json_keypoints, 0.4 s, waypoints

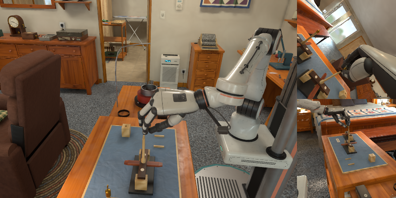R 551 416 1087, 50 -23 -83, 86 27 44, 3, tips 22 54 176, 34 77 178, 9 78 178, -15 61 79, -31 59 72. Camera 497 995 1508, 9 -88 -47, -99 -11 2
{"arm": {"points": [490.7, 444.3, 1187.3, 541.1, 413.4, 1082.3, 560.5, 419.6, 1092.2], "thumb": [21.8, 53.5, 176.0], "index": [34.3, 77.1, 178.3], "middle": [9.3, 77.9, 178.0], "ring": [-14.6, 61.1, 79.3], "little": [-31.2, 59.4, 72.0]}}

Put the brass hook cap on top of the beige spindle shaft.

{"arm": {"points": [487.0, 448.7, 1176.5, 538.2, 416.2, 1072.5, 555.4, 421.7, 1081.2], "thumb": [22.3, 63.2, 173.5], "index": [32.1, 72.9, 176.9], "middle": [9.0, 73.0, 175.9], "ring": [-15.0, 61.5, 79.0], "little": [-30.5, 59.3, 72.0]}}
